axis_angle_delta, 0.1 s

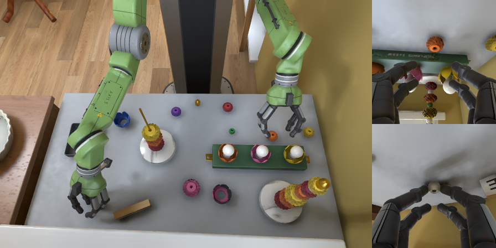R 572 -451 27, 50 -34 -80, 56 83 0, 18, tips 18 -16 147, 18 18 147, -18 13 146, -18 -13 146. L 452 157 78, 60 -9 -79, 15 99 0, 57, tips 18 36 146, 18 -36 147, -18 -36 147, -18 36 146. Base. Camera 697 -135 753, -43 2 -90, 16 99 -5

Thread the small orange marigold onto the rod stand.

right position: 0.1 0.0 0.5; rotation: 0.01 0.06 1.00 1.0; gripper: 0.1; thumb: 0.0 0.7 -0.4; index: 0.0 -1.1 -0.5; middle: 0.0 -0.6 -0.4; ring: 0.0 0.6 -0.4
left position: 0.0 0.0 0.0; gripper: 5.7; thumb: 0.0 0.0 0.0; index: 0.0 0.0 -0.1; middle: 0.0 0.0 0.0; ring: 0.0 0.0 -0.1
base: 0.0 0.0 0.0
